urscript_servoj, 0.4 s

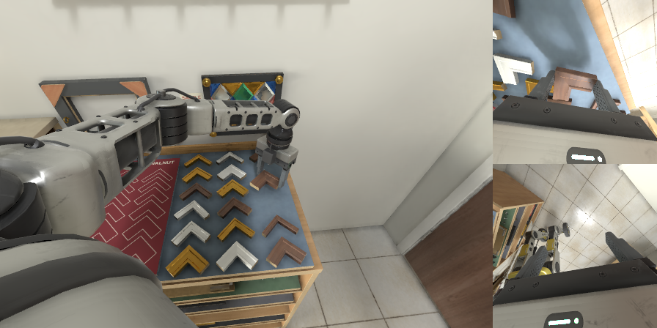R joints 29 110 -7 125 -62 98 -150, 273 -375 360, 0 0 -100, 0 -100 0, 110. L joints 72 33 -86 63 82 -85 25, 521 245 70, -14 2 -99, -10 -100 -1, 71. Torso joints 426. Base. Head 35 43. Camera 108 47 545, 60 42 -68, 57 -82 0
servoj([0.5041, 1.9244, -0.1178, 2.1732, -1.0784, 1.7149, -2.6144]) # right
rq_move(0) # right
servoj([1.2558, 0.5773, -1.5030, 1.1022, 1.4337, -1.4865, 0.4297]) # left
rq_move(91) # left
set_torso([0.426])
set_base([0.000, 0.000, 0.0000])
set_head([0.6115, 0.7490])

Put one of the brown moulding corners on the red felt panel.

servoj([0.5066, 1.9234, -0.1214, 2.1741, -1.0801, 1.7142, -2.6145]) # right
servoj([1.2228, 0.9104, -1.4920, 1.5948, 1.4320, -1.4986, 0.5960]) # left
rq_move(114) # left
set_base([0.000, 0.000, -0.0002])
